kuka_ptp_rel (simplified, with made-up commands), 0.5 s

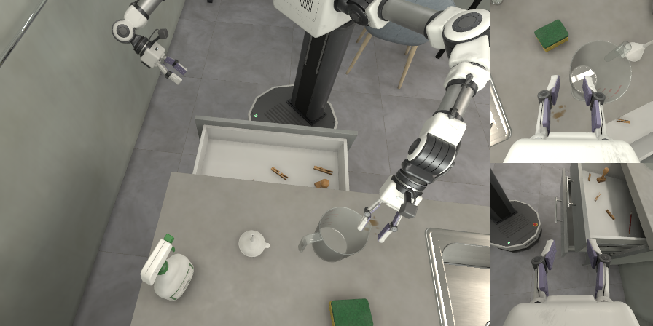R joints 102 -6 35 47 -95 37, 651 -31 371, -42 68 -60, 70 67 26, 54. L joints 152 63 67 -49 -36 -2, 587 755 446, 60 17 -78, 35 -93 7, 40. Torso joints 662. Camera 959 729 1159, -30 -38 -88, -79 62 0

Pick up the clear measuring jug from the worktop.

R: PTP_REL {A1 0.39, A2 0.00, A3 0.74, A4 0.00, A5 0.27, A6 -0.31}
L: PTP_REL {A1 -11.42, A2 -4.06, A3 -6.52, A4 17.47, A5 3.78, A6 -11.13}
